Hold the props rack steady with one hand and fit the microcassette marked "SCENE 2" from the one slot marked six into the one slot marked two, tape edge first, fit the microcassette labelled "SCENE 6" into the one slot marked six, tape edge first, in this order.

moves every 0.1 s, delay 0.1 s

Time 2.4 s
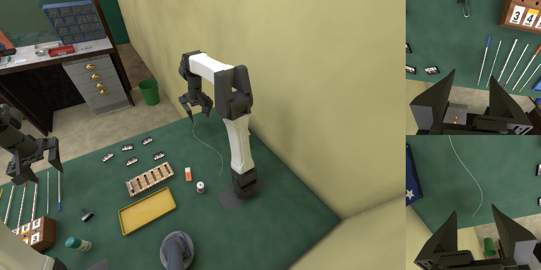C549 R499635388500600498413499451075 L371634315502600499413501451075

hold
R498500497499500502500 L505500500
R495501492498500504486 L512500501501500501489
R490503484497500507500 L524502500502499502500
R487504476495499511483 L536501500503499503491
R482505470494499514500 L544502501504499503500
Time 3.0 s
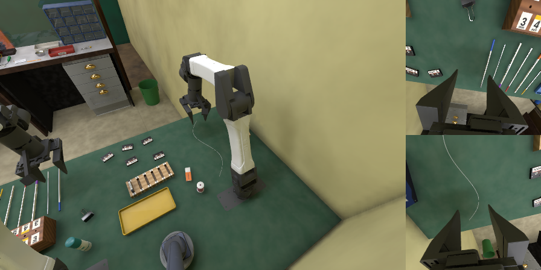C549 R496637383492599493414489451050 L379635315500600500413500450055

R479506469493499515488 L548504502505499503491
R477507467492499516500 L552506501505498503500
R477507466492499516488 L553507500504498503491
R478507465491499516500 L553508500504498503500
R478507466491499516489 L552509500504498503491
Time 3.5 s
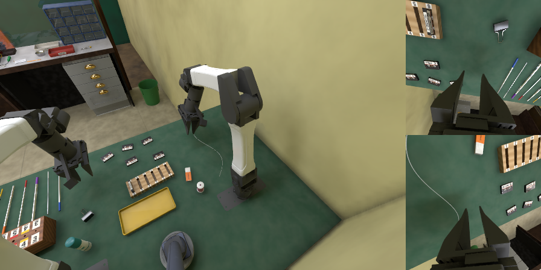C549 R486641367468592479421461453026 L404639317496600507414500448037

R478506467491499516500 L550510501504498503500
R479506466492499516492 L549511501503498503500
R479505466492499516500 L543511502502498503500
R479505466492499515495 L534511502
R482505471493499512500 L522511501
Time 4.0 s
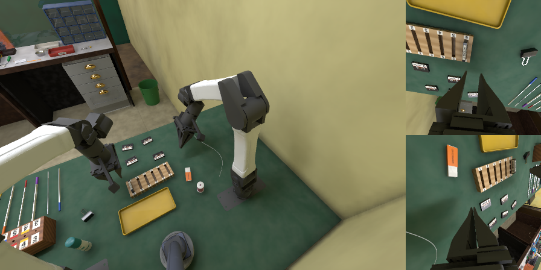C549 R476645352446577466435436459000 L426643318493599511416500446028

R485507474495499509500 L513511500499500501497
R490507482497500506500 L506509499
R494506489499500502500
R497503494
hold
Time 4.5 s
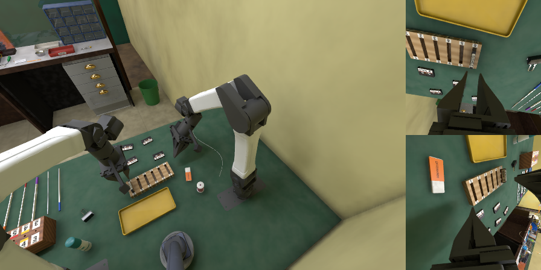C549 R471648344441571462440430462000 L430645318493599511416500446025

hold
hold
R499501495500499501500 L502507498
R496503490500499502500 L503509497499499502500
R493506485501498504500 L504512496498498502500
R491508482501498504500 L506514497
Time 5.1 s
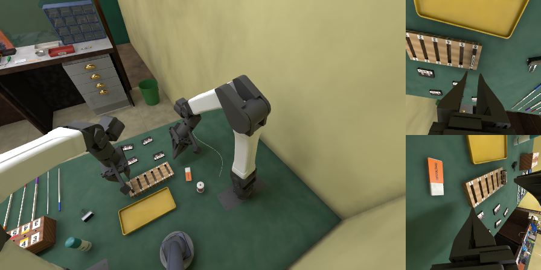C549 R470650342441571462441429461000 L431646317492599511416499446025

R491509483502498503500 L506516496499498502500
R493510485502498502500 L505516496499498502500
R497512490501499501500 L503515497
R500514494500500499500 L501514498499499501500
R503515497500500497500 L500514498499499501500
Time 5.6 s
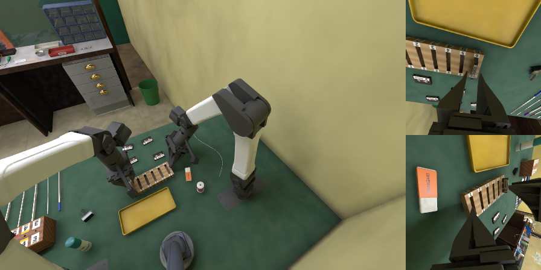C549 R467655336439569462445428457000 L433652316491599510417498444025

R506516500501500495500 L500514498
R508517501502500494500 L500512499
R510521502503500492500 L500510499499500501475
R512524503504501491500
R512525503
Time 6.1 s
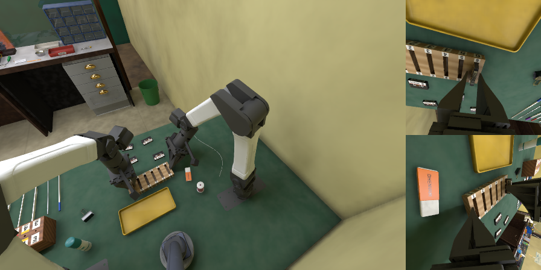C549 R467657336440570462444429457000 L433655316490599509418497443008

R512526503504500490500
hold
hold
L500498501501500500500
L500492503
L501486503
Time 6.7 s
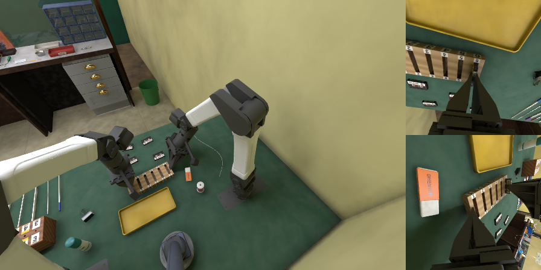C549 R467657336440570461444429458000 L433655316490599509418497443007

L501482504502500500500
L505480505503500499500
L511480506503500498500
L519484513505500497500
L527490519506500496500
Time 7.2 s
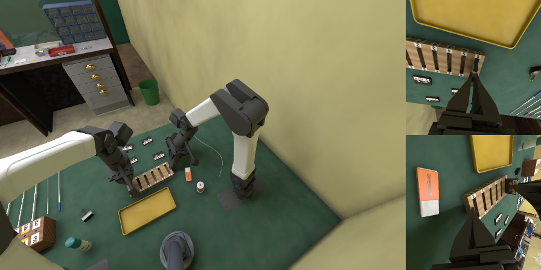C549 R467657336440570461444429458000 L435649317491599510418498443007

L534495524507500495500
L537500526507500494500
L536503524506500494500
L534504522506500495500
L526504519505500497500
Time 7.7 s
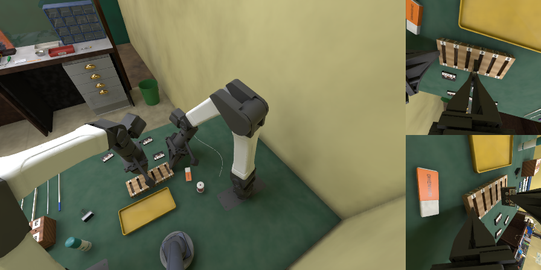C549 R467657336440570461444429458000 L450647328499598521418511444007

L518505515504500499500
L512505511
L507504507
L505502505
hold
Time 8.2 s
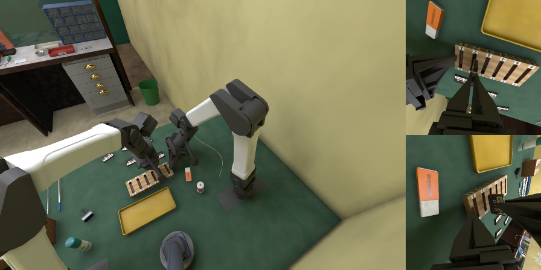C549 R467657336440570461444429458000 L456649332500597525418514444007

hold
hold
L504505501500500499500
L506508499499500498500
L507510498499499498500
L507512497499499498500
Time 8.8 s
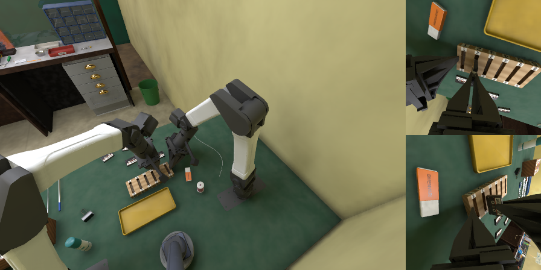C549 R467657336440570461444429458000 L457650333502597525419516444007

L505512497
L502511496498500500500
L501506495
L501505492
L500505488497501501500
L499506485496501501500
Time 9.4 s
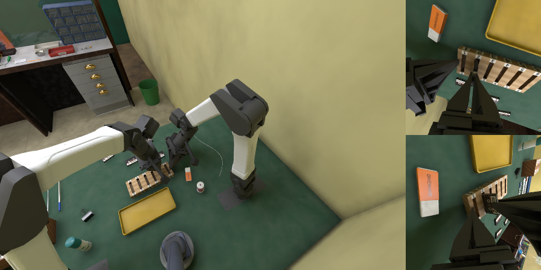C549 R467657336440570461444429458000 L458651332503597526419517444007

L498509485493501503500
L498511487491501504500
L500511490490501505500
L501511493489501506500
L501514495489501507500
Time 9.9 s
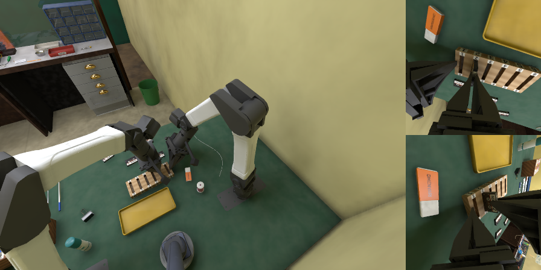C549 R467657336440570461444429458000 L458653332499598521418512443007

L501514498490500507500
L501511499492500506500
L501511500494500505500
L500511500496500504500
hold
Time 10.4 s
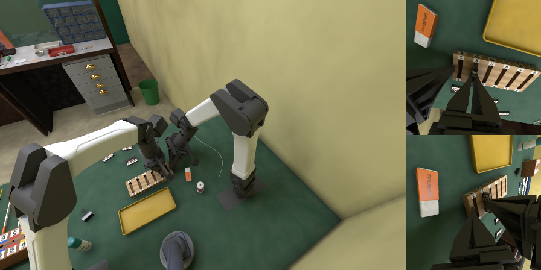C549 R467657336440570461444429458000 L458655332492599511418499443007

hold
R514527504 L500511499498499502515
R515528504 L500511498
R515528504506500489500 L501506499499500502500
R514526503506500489500 L502499500500500501500
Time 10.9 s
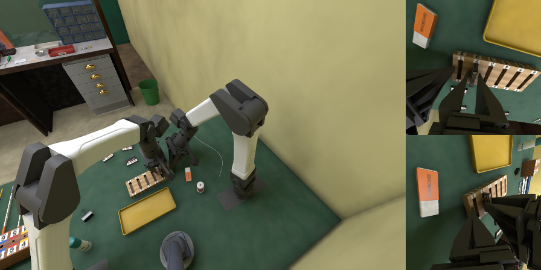C549 R467657336439569461445428458000 L458656332491599510418498443022

R509514503505501493500 L502492502501500500500
R503501502505501495500 L501484503502500499500
R501493502507502494500 L499478502503499498500
R500487505510502491510 L496472500504498496500
R493485511513503489500 L492470495506495493500
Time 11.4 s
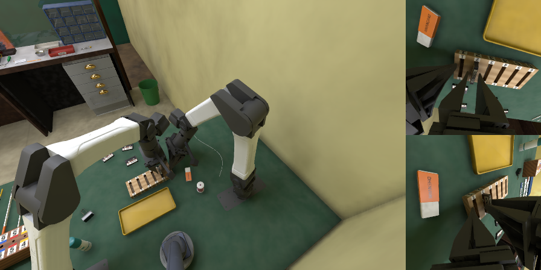C549 R468656335443573463441432457000 L458652332492599511418499442022

R485486517514503488523 L487473489508493490503
R479489523514503487500 L483479482509492488500
R474493528513504486523 L481484480511491487500
R473497529513504486500 L482486479511490486500
R474498527512503486510 L482486479511490486500
